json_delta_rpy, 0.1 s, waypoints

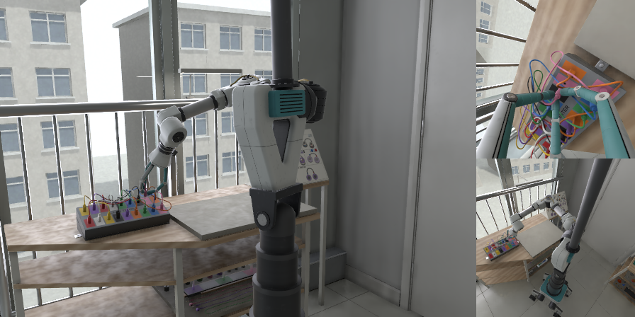R 656 -21 128, 55 10 -83, -81 28 -51, 8, tips 0 -8 198, 14 8 199, -6 4 199. Base. Camera -628 870 533, 65 -74 -18, -75 -66 -1

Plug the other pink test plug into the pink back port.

{"arm": {"position": {"x": 1.5, "y": -2.9, "z": -6.2}, "rotation": {"roll": -0.3, "pitch": 0.0, "yaw": 0.0}, "grip": 0.00, "thumb": {"thumb_x": 0.0, "thumb_y": 8.2, "thumb_z": -3.0}, "index": {"index_x": -14.1, "index_y": -7.9, "index_z": -5.1}, "middle": {"middle_x": 12.2, "middle_y": -6.8, "middle_z": -5.1}}, "base": {"forward": -0.1, "left": 0.3, "turn_left": 0.0}}
